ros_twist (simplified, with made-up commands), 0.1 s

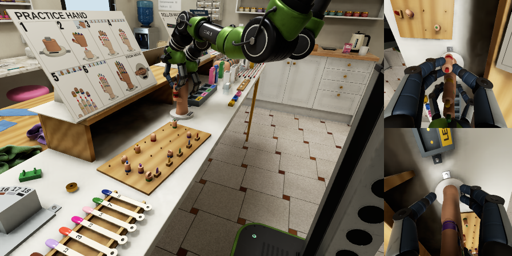R 580 -182 104, 0 1 -100, -99 12 0, 45, tips 0 -31 146, 12 31 147, -12 31 147. L 580 -69 158, -5 1 -100, 99 -16 -5, 9, tips 0 14 145, 12 -13 147, -12 -10 146. Base. Camera 171 727 433, 34 -82 -46, -92 -40 4

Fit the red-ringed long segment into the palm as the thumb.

right_twist: {linear: {x: 0.000, y: 0.000, z: 0.000}, angular: {x: 0.00, y: 0.00, z: 0.00}}
right_gripper: {position: 0.045}
right_thumb: {thumb_x: 0.000, thumb_y: 0.000, thumb_z: 0.000}
right_index: {index_x: 0.000, index_y: 0.000, index_z: 0.000}
right_middle: {middle_x: 0.000, middle_y: 0.000, middle_z: 0.000}
left_twist: {linear: {x: 0.003, y: -0.002, z: -0.008}, angular: {x: 0.10, y: -0.03, z: 0.03}}
left_gripper: {position: 0.000}
left_thumb: {thumb_x: 0.000, thumb_y: 0.000, thumb_z: 0.000}
left_index: {index_x: 0.000, index_y: 0.000, index_z: 0.000}
left_middle: {middle_x: 0.000, middle_y: 0.000, middle_z: 0.000}
cmd_vel: {linear: {x: 0.000, y: 0.000}, angular: {z: 0.00}}
